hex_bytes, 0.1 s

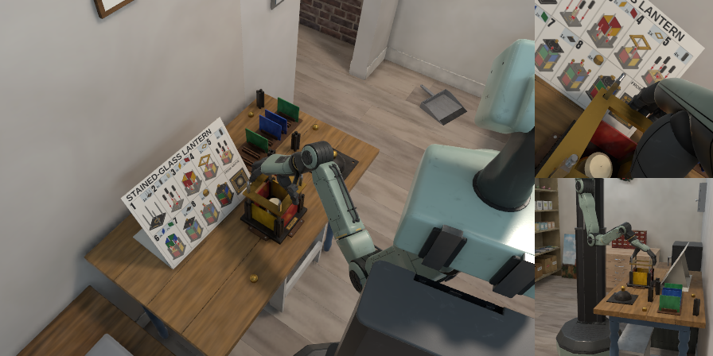R 26 1131 829, -2 100 -2, -81 0 58, 115, tips 19 -27 140, 28 136 144, 6 135 145, -16 135 141. Base. Camera 1285, 0 79 61, 100 -1 0

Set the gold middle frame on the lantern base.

7FB80A8748008008000008077EE7FF800800800800800800800800800800800800
